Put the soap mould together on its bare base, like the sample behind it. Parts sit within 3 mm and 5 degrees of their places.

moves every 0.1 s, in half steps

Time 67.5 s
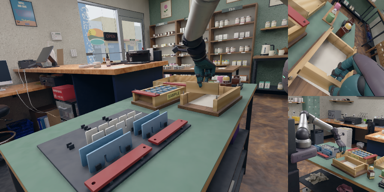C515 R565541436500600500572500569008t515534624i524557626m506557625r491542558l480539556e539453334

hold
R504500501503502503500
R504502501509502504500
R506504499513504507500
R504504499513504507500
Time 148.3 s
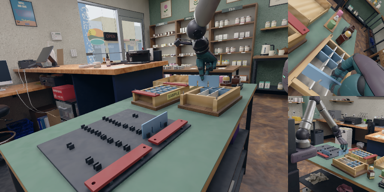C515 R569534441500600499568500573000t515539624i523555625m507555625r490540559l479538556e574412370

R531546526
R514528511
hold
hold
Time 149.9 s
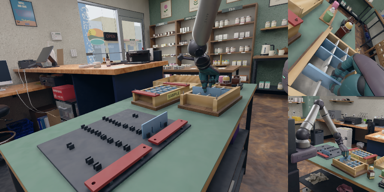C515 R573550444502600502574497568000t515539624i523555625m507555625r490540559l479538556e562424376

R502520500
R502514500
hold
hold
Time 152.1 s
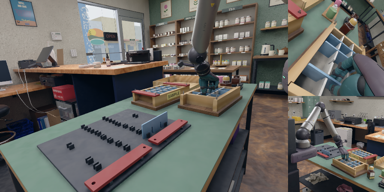C515 R573557444502600502573497568005t515537624i523557625m507557625r490540559l479538556e557429378

hold
Rt500498500i500502500r500500503l500500501
Rt500498500r500500504
Ri500501500r500499503l500501503
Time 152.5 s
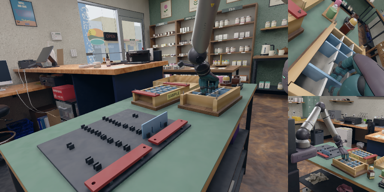C515 R573557444502600502573497568012t515534624i523560625m507561625r490540561l479538557e557430378

Rr500500502l500500501
Rr500500502l500500501
Rr500500502l500500501
Rr500500502
hold
Rr500501501
Rr500501501
hold
R502500498
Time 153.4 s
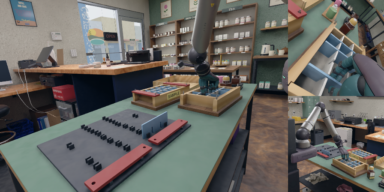C515 R573557444502600502573497568013t515533624i523561625m507561625r490540566l478539559e557430378

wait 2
R502472500
R500444498e533456481
R490412490500492500500e554430461
R477400476500482500500e565422447
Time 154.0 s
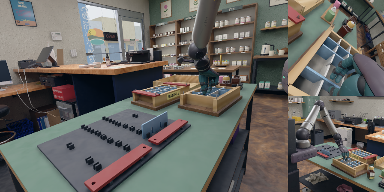C515 R573550444502600502572497569013t515533624i523561625m507561625r490540566l478539559e561424376

R458420460500468502500e555434439
R444450448500458502500
R434478438500452500500
R428492436500450500500
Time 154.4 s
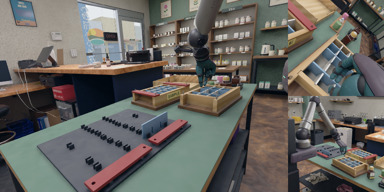C515 R565540437501600503557497582013t515533624i523561625m507561625r490540566l478539559e568415366

R429498434500450500500
R431500435498450500500e501492449
R429500434498448502500
R429498434498448502500
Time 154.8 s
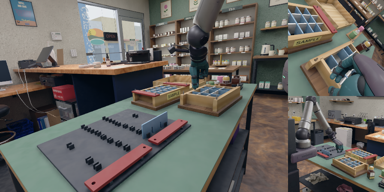C515 R553540427501600502533498594013t515533624i523561625m507561625r490540566l478539559e568414358

R429498434498448502500
R429500434498450500500
R431500435500450500500e500500457
R429500434500448500500e500502455
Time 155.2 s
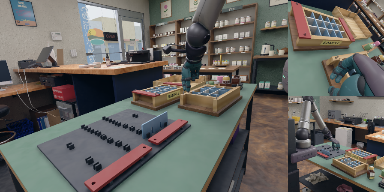C515 R541540416500600502505498600013t515533624i523561625m507561625r490540566l478539559e569413352

R429498434500448500500e500502457
R429498434498448500500e501502461
R428498436498448502500e498504465
R430500437498448502500e498506465
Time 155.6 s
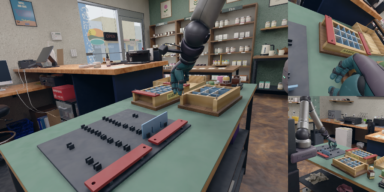C515 R529540406500600501477499597013t515533624i523561625m507561625r490540566l478539559e569413345

R431500435498450502500e495506466
R431498435500450500500e493508466
R429498434500450500500e492510463
R430498437500450500500
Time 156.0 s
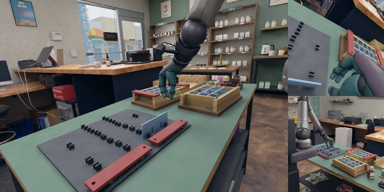C515 R517540396500600501451499587013t515533624i523561625m507561625r490540566l478539559e568414340

R436508440498452500500e487514485
R442516448498456500500e485508521
R453530456498464500500e480506559
R466548470500474500500
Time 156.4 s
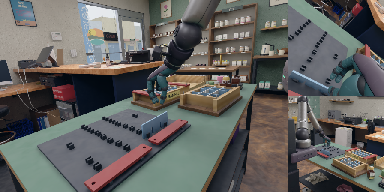C515 R508543387501600500431500572013t515533624i523561625m507561625r490540566l478539559e566416340

R478552481500484502500
R488538489
R495518495
hold
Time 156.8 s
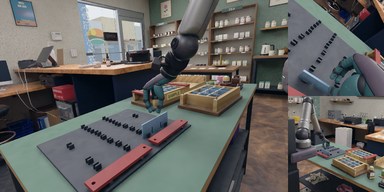C515 R504549385500600500426500567013t515533624i523561625m507561625r490540566l478539559e562419350

hold
hold
R504522501
R504544501
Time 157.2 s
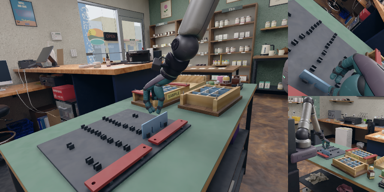C515 R504550385500600500426500567013t515533624i523561625m507561625r490540566l478539559e561419351

R504558501
R502556500
R502538500
hold
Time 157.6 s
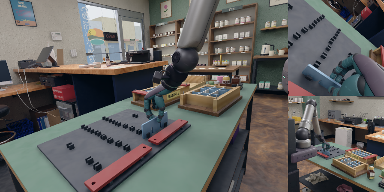C515 R505559385500600500426500567013t515533624i523561625m507561625r490540566l478539559e556425357

hold
hold
R504500501
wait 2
Rt500505500i500495500m499495500
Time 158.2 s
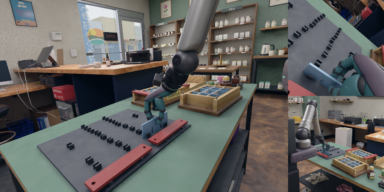C515 R505560385500600500426500567013t515533624i523561625m507561625r490540566l478539559e555425358

hold
Ri500495500m500495500
Rt500504500i500495500m500495500
Rt500504500i500495500m500495500
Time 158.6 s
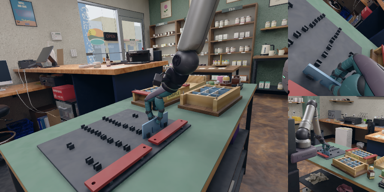C515 R505560385500600500426500567003t515537625i524555626m506555626r490540566l478539559e555425358

Rt501502499i500499499m500499499
Rt501507497i499498498m500498498r500500499l501501499
Rt502512496i499496498m500496497r500500497l501501497
Rt501513496i499494498m499494497
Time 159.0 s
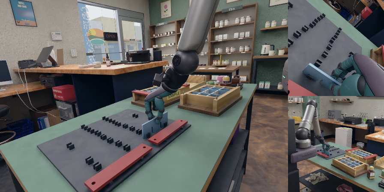C515 R505560385500600500426500567001t515539624i523555625m507555625r490540564l479539558e555425358

R502498500r500500497l501500497
Ri499493498m499493497r500500497l501500498
Rl500500498
Rr500500497l500500498
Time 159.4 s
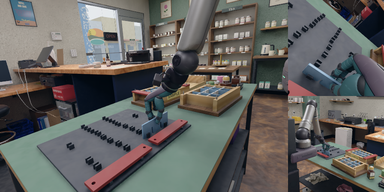C515 R505560385500600500426500567000t515539624i524554626m506554625r490540560l479540554e555425358

hold
Rm500494497r500501498l501499501
hold
hold
Rl501500502
hold
Rl501499501
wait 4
R502480500
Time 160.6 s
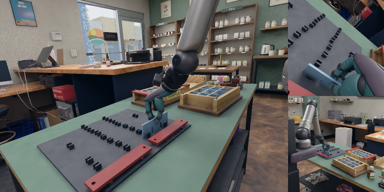C515 R505560385500600500426500567000t515539624i524554626m506554625r490541559l480538556e555425358

R502456500
R504420501
R504398501
R508402502500502500500
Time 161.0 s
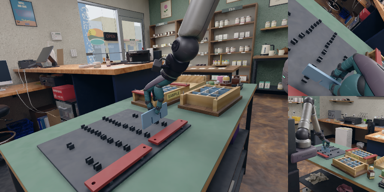C515 R505548385500600500426500567000t515539624i524554626m506554625r490541559l480538556e561419352

R509422504500504500500e546470408
R509442506500506500500e530490404
R510452509e514516376
R510452509500506500500e509532361
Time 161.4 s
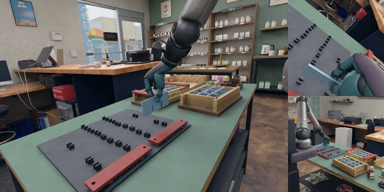C515 R506539386501600500428501569000t515539624i524554626m506554625r490541559l480538556e567416337

R514450511500508502500e511538369
R535456528500520500500e508540393
R558468550500534500500e501542414
R575480566502546500500e491546430
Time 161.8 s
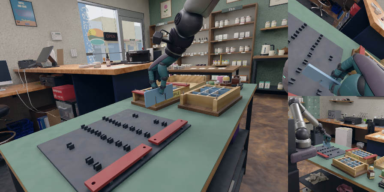C515 R511533390500600499436501577000t515539624i524554626m506554625r490541559l480538556e568422318

R584490573502550500500e482550443
R585496575502552500500e473554455
R587498575500552500500e465558463
R585498575500552500500
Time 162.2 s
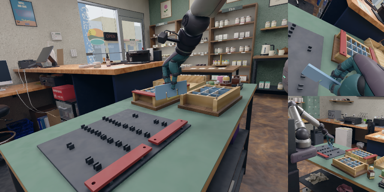C515 R524532402500600500460500592000t515539624i524554626m506554625r490541559l480538556e565429311

R587498575500552500500
R585498575500552500500
R585500575500552500500
R587500575500552500500e446562512
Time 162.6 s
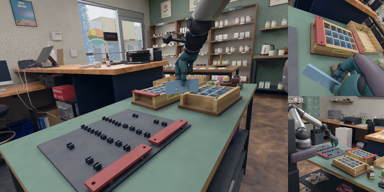C515 R537532414499600499488500599000t515539624i524554626m506554625r490541559l480538556e558437310

R587500575500552498500e444562522
R588498573500552498500e444562530
R586498573500552498500e445556543
R586498573502552500500e445556551
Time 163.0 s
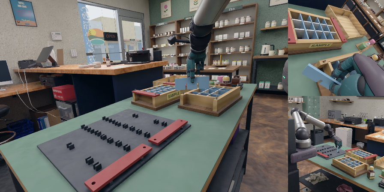C515 R551532425500600500516500599000t515539624i524554626m506554625r490541559l480538556e549446315

R585500575502552500500e446552564
R585498575500552500500e447552572
R587500575500550500500e451550581
R588498573500552500500
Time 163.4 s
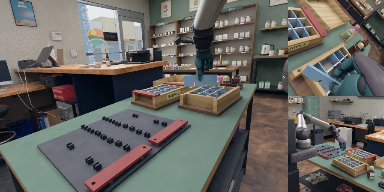C515 R564532437500600500543500590000t515539624i524554626m506554625r490541559l480538556e541454326

R586500573500550500500
R586506573500550498500
R580516570500548498500
R565538556500538500500
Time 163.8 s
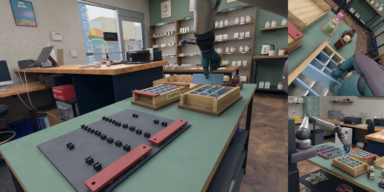C515 R577534448500600500566500575000t515539624i524554626m506554625r490541559l480538556e535461342

R545554537500526500500e483550566
R527548518500514500500
hold
hold
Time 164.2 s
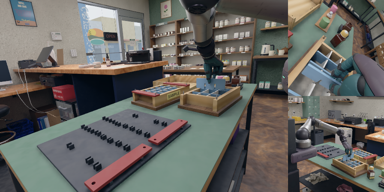C515 R581540452500600500572500569000t515539624i524554626m506554625r490541559l480538556e533467350

hold
hold
R502504500504504501500
R502510500
R502522500504504501500
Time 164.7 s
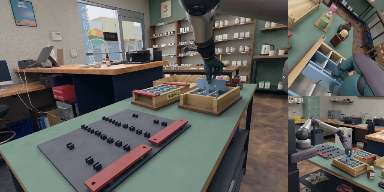C515 R581541452500600501573499568000t515539624i524554626m506554625r490541559l480538556e533469350

R502532500
R504538501
R504540501
R502534500
